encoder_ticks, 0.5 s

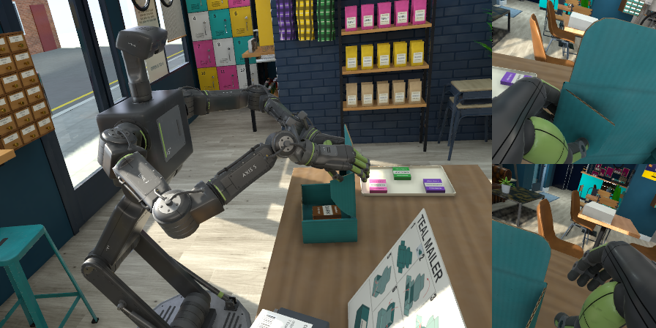R joints 68 38 -55 90 49 -52 49, 662 -132 1053, 32 41 -86, 93 2 36, 43, tips 15 18 124, 21 76 125, 4 77 125, -12 77 122, -27 80 109. L joints 80 43 -94 95 22 -29 128, 635 83 980, 32 -74 -59, -94 -30 -13, 19, tips 15 -32 123, 21 -66 125, 4 -66 125, -13 -65 122, -28 -66 109. Torso joints 410. Base. Camera 692 -1099 1523, -28 87 -40, 96 26 -12
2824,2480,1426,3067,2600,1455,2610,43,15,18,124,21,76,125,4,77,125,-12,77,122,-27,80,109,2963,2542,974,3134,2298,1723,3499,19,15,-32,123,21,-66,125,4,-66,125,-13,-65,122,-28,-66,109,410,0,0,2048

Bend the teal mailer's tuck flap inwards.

2984,2361,1378,3037,2562,1263,2608,40,15,20,124,21,75,125,4,75,125,-12,74,122,-28,76,109,2963,2543,975,3136,2298,1722,3500,18,15,-31,123,21,-65,125,4,-65,125,-13,-64,122,-28,-63,109,410,0,0,2048
